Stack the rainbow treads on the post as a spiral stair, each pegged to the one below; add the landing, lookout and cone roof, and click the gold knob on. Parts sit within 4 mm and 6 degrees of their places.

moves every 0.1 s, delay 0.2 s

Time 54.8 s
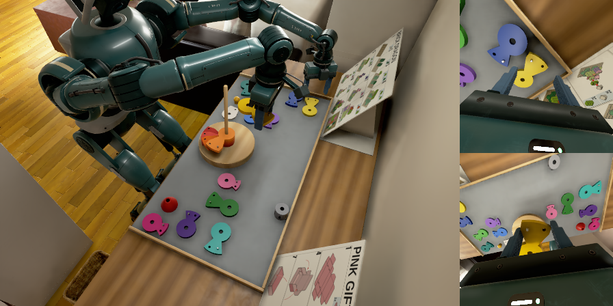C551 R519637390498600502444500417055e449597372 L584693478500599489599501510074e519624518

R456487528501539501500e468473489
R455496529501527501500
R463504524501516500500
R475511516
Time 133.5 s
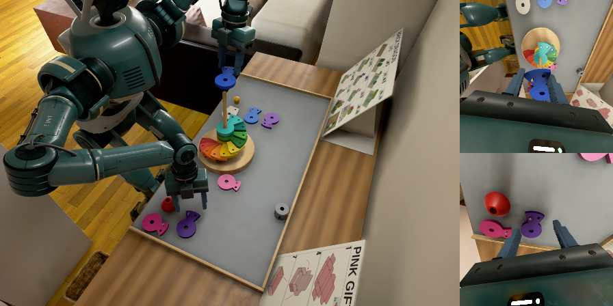C551 R470693354502598479600500510065e404614334 L497629428489599488575500433046e498577510

L500506500e499499499
L500504500
hold
hold
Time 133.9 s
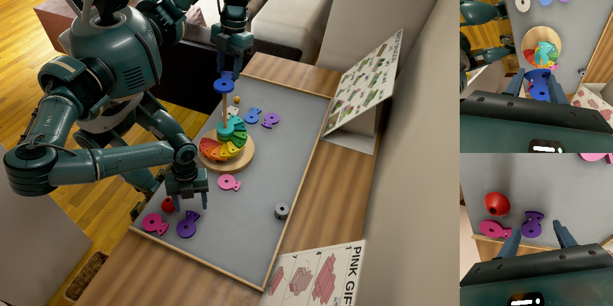C551 R470693354502598479600500510065e404614334 L497632428489599487575500433046e498578510

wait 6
L500506500
L500511500
L500513500
L500511500
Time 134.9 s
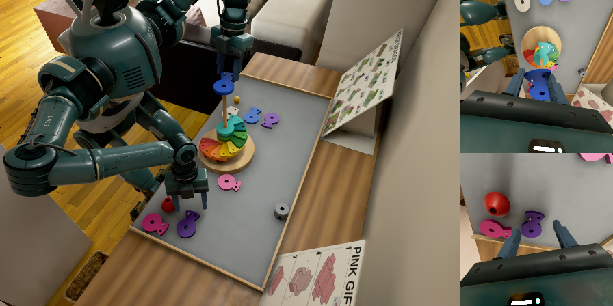C551 R470692354502598479600500510065e404614334 L497634428489599487575500433046e498578510

L500511500
L500512500
L500508500
hold
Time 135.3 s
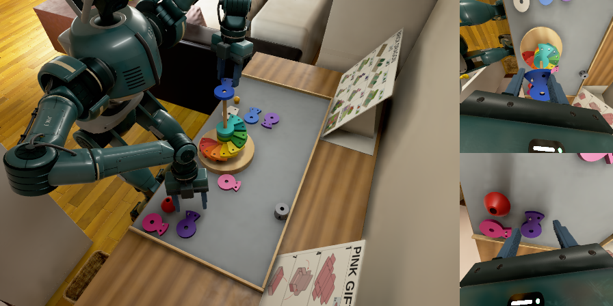C551 R470692354502598479600500510065e404614334 L497639428489599487575500433046e500579510

hold
L500505500
L500513500
L500525500
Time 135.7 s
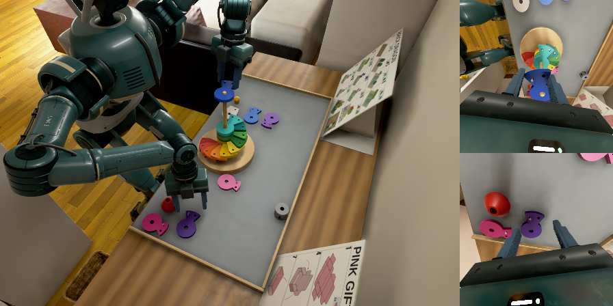C551 R470692354502598479600500510065e404614334 L497640428489599487575500433046e500580509

L500536500
L500543500
L500544500500501500500
L500539500
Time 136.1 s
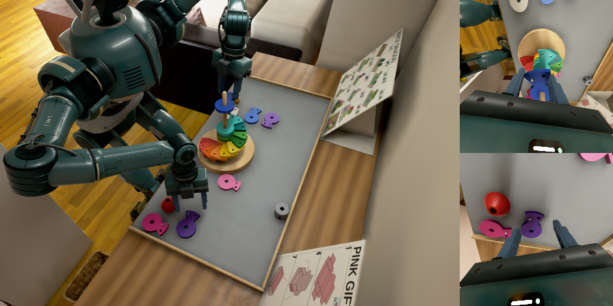C551 R470692354502598479600500510065e404614334 L497653428489599488575500433046e503583508

L500530500
L500520500
L500513500
L500509500
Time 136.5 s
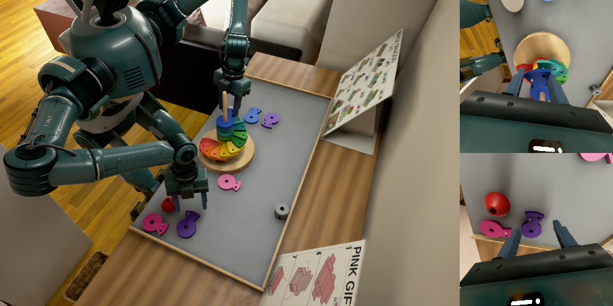C551 R470692354502598479600500510065e404614334 L497668428489599488574500433046e506588505

L500507500
hold
hold
L500501500501500500522
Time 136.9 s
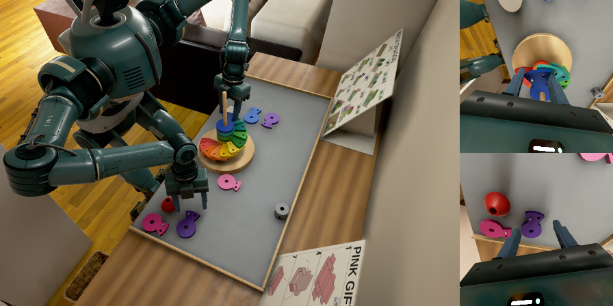C551 R470692354502598479600500510065e404614334 L497672428489599487574500433046e507590504

hold
hold
hold
hold
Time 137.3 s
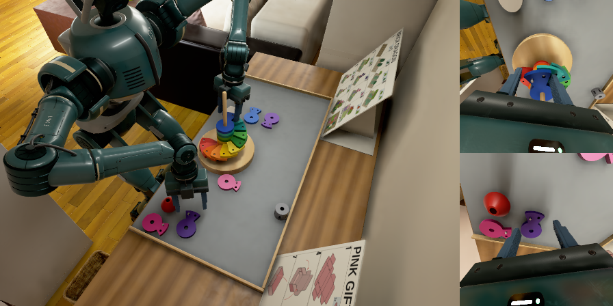C551 R470693354502598480600500510065e404614334 L497672428489599488574501433061e507590504

hold
L500499500
L503494503
L507489508
L513489518500499500500
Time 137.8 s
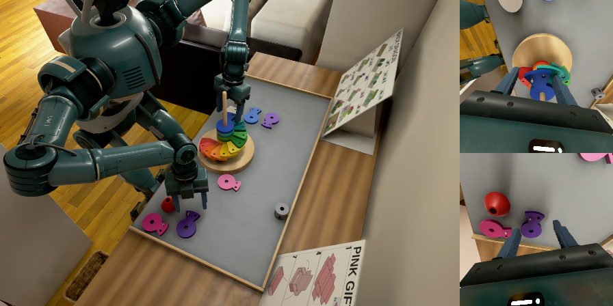C551 R470692354502598480600500510065e404614334 L497672428489599488574501433068e507590504

L519494527500497500500
L526508539502492498500
L530521547505487497500
L531529552506484497500e504518536
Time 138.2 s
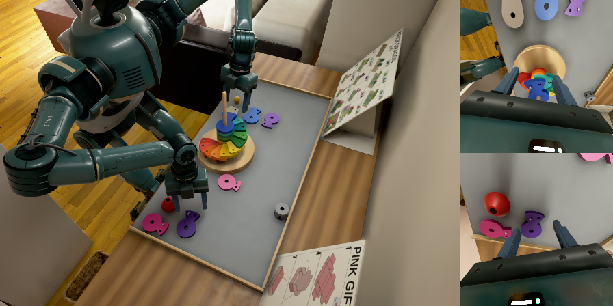C551 R470692354502598480600500510065e404614334 L504668437490599488577500436068e507589513

L532532553506483497500e508533542
L529532549506486497500e508541541
L525530542505490498500e504537533
L517525528503494498500e501527522
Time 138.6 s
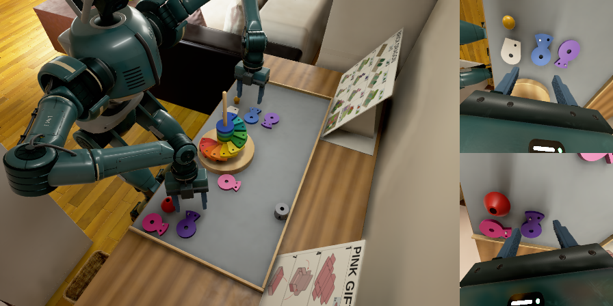C551 R470692354502598480600500510065e404614334 L518681459496600494589501455068e509598529

L509520515501498499500e501520512
L503513505e502512504
L501508501
hold
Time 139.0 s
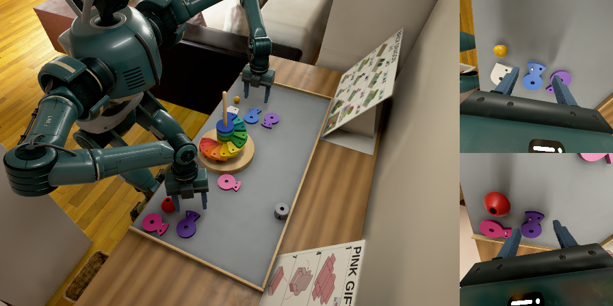C551 R470692354502598480600500510065e404614334 L524691469498600497592501462068e511611540

hold
hold
L500505500
L500512500
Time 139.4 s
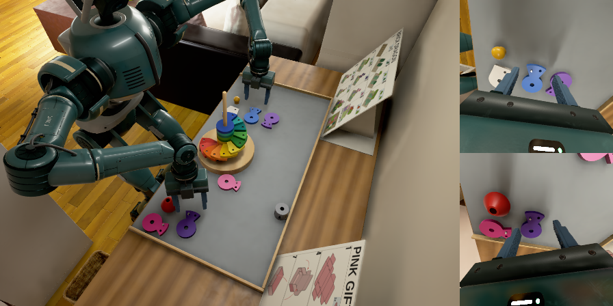C551 R470693354502598480600500510065e404614334 L525692469498600497592500462068e511612540

L501520500
L501525500
L500522500e504515498
L500514500e502514502
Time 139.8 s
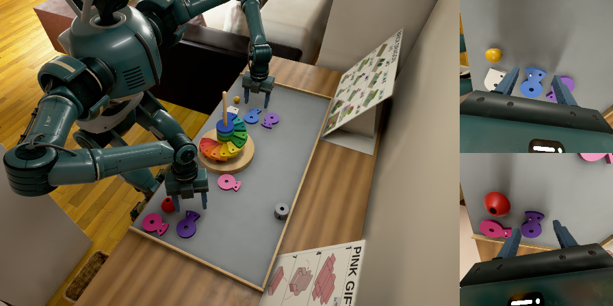C551 R470692354502598479600500510065e404614334 L525699469498600497592501462068e512614539

L500507500
hold
hold
hold
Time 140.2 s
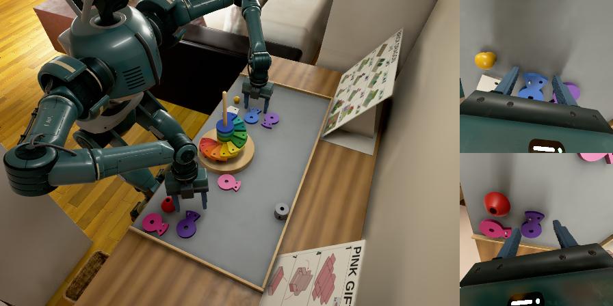C551 R470692354502598479600500510065e404614334 L525704469498600497592500462068e513619538

L500500500500500500460
L500500500500500500460
L500500500500500500460
L500500500500500500460
L500500500500500500460
L500500500500500500490
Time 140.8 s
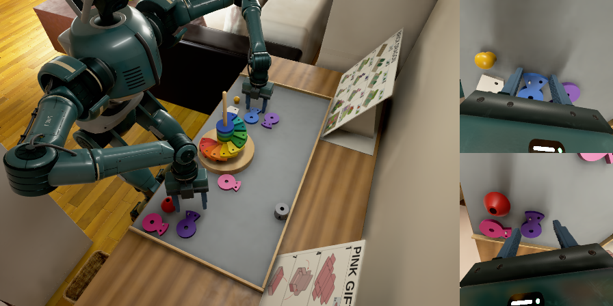C551 R470692354502598479600500510065e404614334 L525704469498600497592500462050e513619538

L500496500500500500490
L500490500500500500490
L499479499500502500500
L497466496500506500500
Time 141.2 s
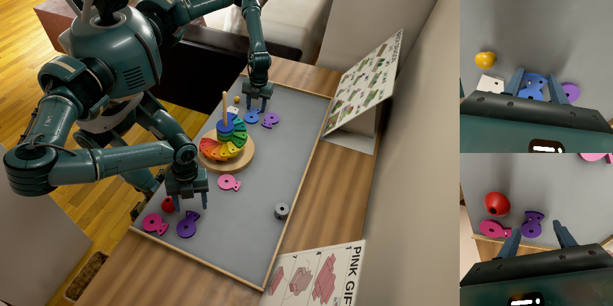C551 R470692354502598479600500510065e404614334 L525704469498600497592500462049e513619539

L495458493500517500500
L492457491500534500500
L491461490500545500500
L493468491500549500500e499488494
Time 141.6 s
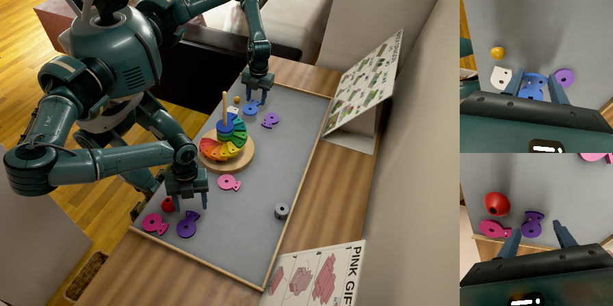C551 R470692354502598479600500510065e404614334 L524690468499600497587500450049e512614540

L495474493500551501500e500490493
L495478494500552500500e501495493
L495479494500551500500e501495494
L495479494500551500500e501495493
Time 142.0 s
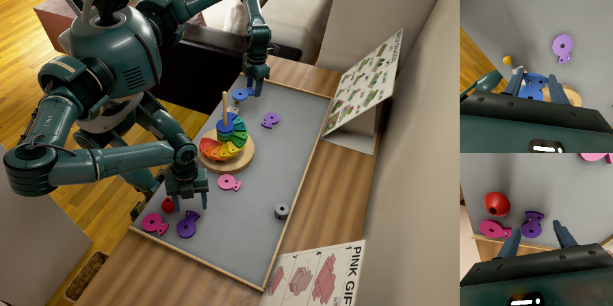C551 R470692354502598479600500510065e404614334 L520676464497600499532500405049e511609538

L495479494500552500500e501495493
L495479494500552500500e501496493
L495479494500551500500e501496493
L495479494500551500500e501496493
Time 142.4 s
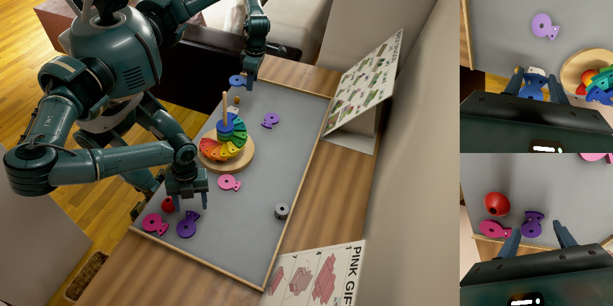C551 R470692354502598479600500510065e404614334 L518666462497600501455500410049e511607535

L495479493500552500500e501496492
L495480493500552500500e501496492
L495480493500551500500e501496492
L495479493500552500500e501496492
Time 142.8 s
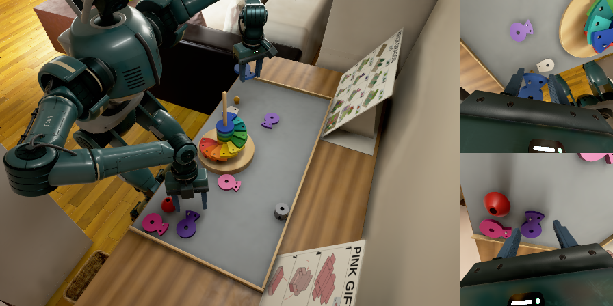C551 R470692354502598479600500510065e404614334 L516657459499600503405500468049e512605532

L494480492500552501500e502498491
L494480492500551501500e502498491
L494481492500551500500e501497491
L494481491500552500500e501497490
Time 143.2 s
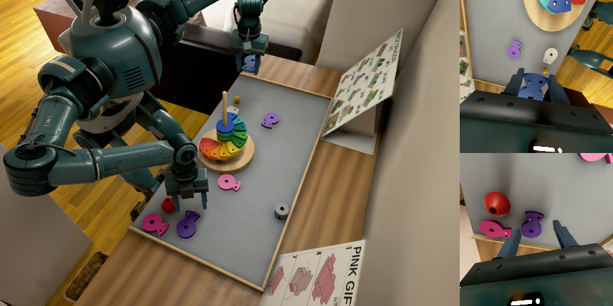C551 R470692354502598479600500510065e404614334 L513648456501600503411500545049e512604529

L493481491500552500500
L492481490500552500500e499492491
L492482490500551500500e497489491
L492482489500551500500e495485491
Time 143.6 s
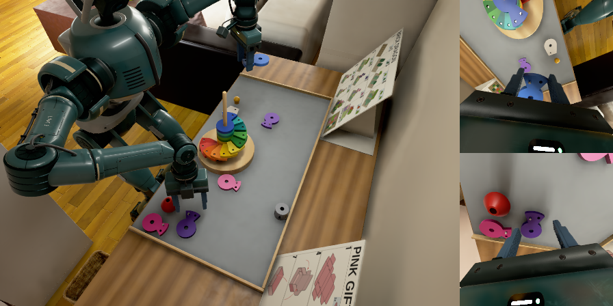C551 R470693354502598479600500510065e404614334 L511639452503600501468500595049e513603524

L491483487500551500500e496488489
L489483486499551500500e496487487
L486486482500551500500e497489483
L482488477500551500500e499494476
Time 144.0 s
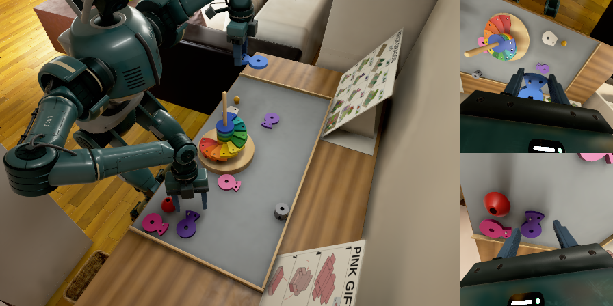C551 R470692354502598479600500510065e404614334 L507631447503600499544500590049e511597520

L478494472500545500500e501500470
L475501469500535500500e500501467
L478508473500522500500e499501472
L486513482499510500500
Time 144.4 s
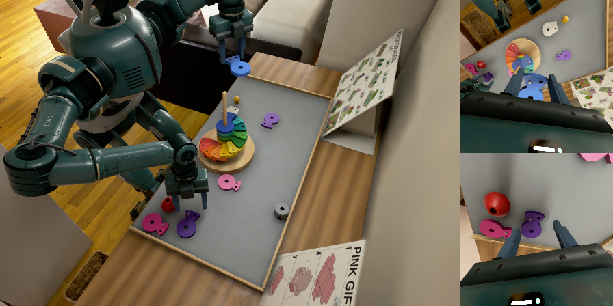C551 R470693354502598479600500510065e404614334 L499626438501600498593500536049e510594509

L493514491
L498510498
L499506500
L500502500
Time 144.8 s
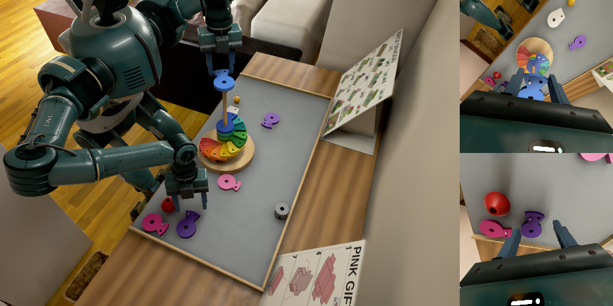C551 R470692354502598479600500510065e404614334 L492631429501600497599500516049e510596501

hold
hold
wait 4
L500505500
L501511500
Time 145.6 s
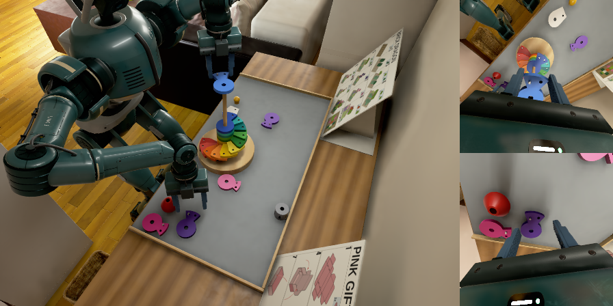C551 R470692354502598479600500510065e404614334 L492632429501600497599500516049e511596501

L501513500
L500511500
L500511500
L500511500
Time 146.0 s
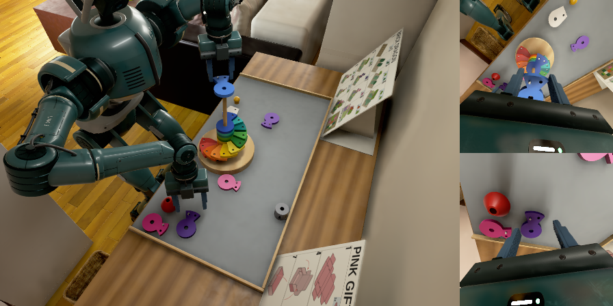C551 R470692354502598479600500510065e404614334 L492636429501600497599500516049e512598501

hold
hold
L500500500
hold
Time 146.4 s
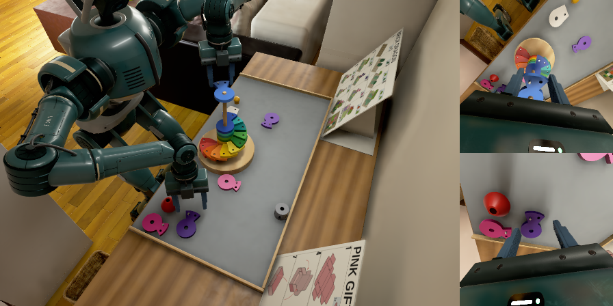C551 R470692354502598480600500510065e404614334 L492640429501600497599500516049e513600502

R500501500500500500495 L500501500
R500505501 L500505499
R500511501 L500512499
R500519500e503512498 L500523500
R500525500e504515498 L500533500
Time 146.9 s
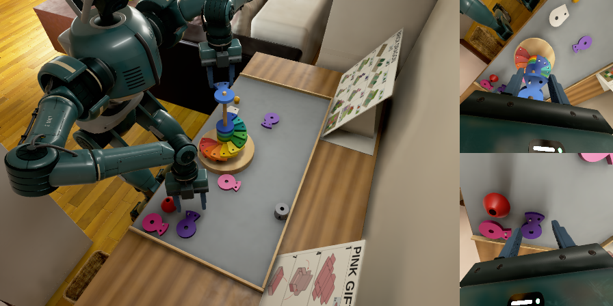C551 R470694354502598480600500510060e404615334 L492642429501600497599500516049e513601502

R500522500e504512499 L500541500e505515500
R500514500 L500542500500499500500
R500506500 L500535500
R500502500 L500527500
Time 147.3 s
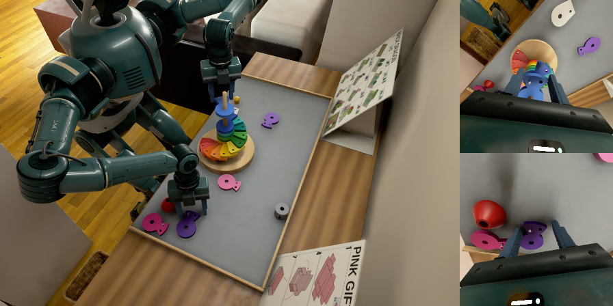C551 R470703354502598480599500510060e406620334 L492657429500600497599500516049e515606502

L500518500
L500511500
L500508500
L500506500
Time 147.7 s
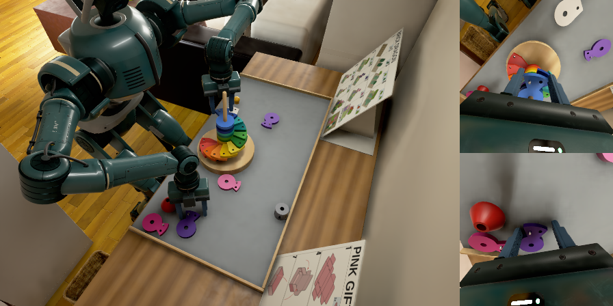C551 R470704354502598480600500510060e407620333 L492668429500600497599500517049e517612502

L500504500
L500501500
hold
hold
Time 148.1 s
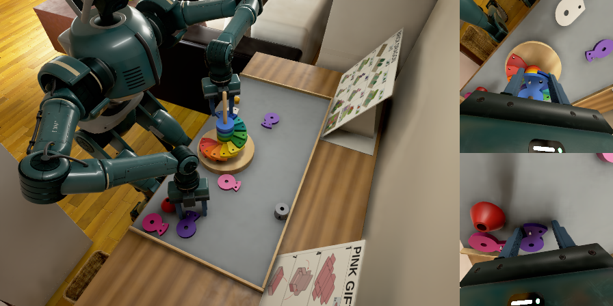C551 R470704354502598480599500510060e407620333 L492670429501600497599500517049e517613502

R500500500500500500460 L500501500501500500527
R500500500500500500460
R500500500500500500460
R500500500500500500460
R500500500500500500490
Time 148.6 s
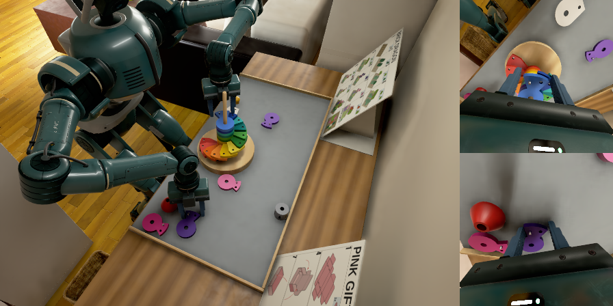C551 R470704354502598480599500510043e407621333 L492670429501600497599500517064e517613501

R500500500500500500490
R500500500500500500490 L500497502
L499492506
L499487515500496500500
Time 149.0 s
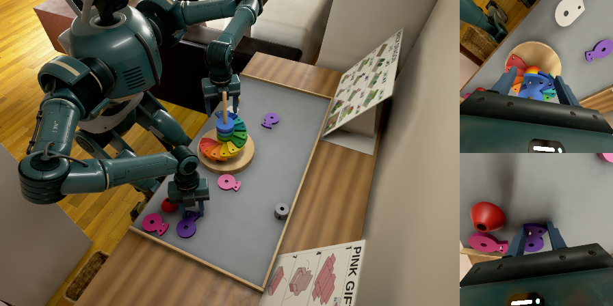C551 R470704354502598480599500510042e407621333 L492670429501600498599500517076e517613501

L501483526501488500500
L504485531502475501500
L505491530503461502500e496489527
L506497525504452503500e496491523
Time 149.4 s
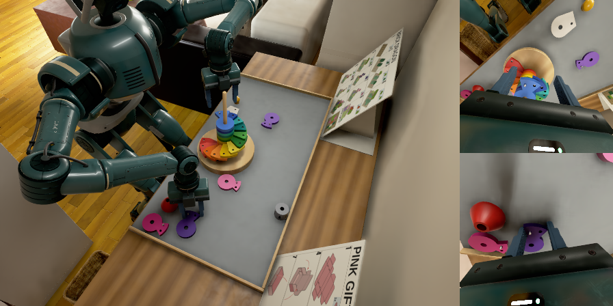C551 R470704354502598480599500510042e407621333 L492664438501600498595500530076e517611508

L507500519504449504500e497495519
R500498500 L509503515503448504500e497498517
R500495500 L510504512502448505500e497499517
R500488501 L510505509501449505500e497501518
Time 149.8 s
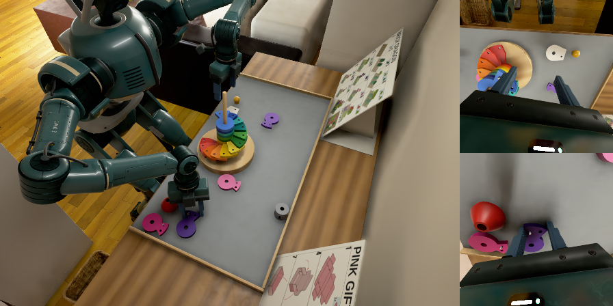C551 R470704354502598480599500510042e407621333 L495663448496600502552500586076e515608518

R501481502 L511506507500449505500e497503518
R502475506500499500500 L512507505500448505500e496502519
R503469513500498500500 L513507503499448504500
R504464520500496500500 L514507502497449503500
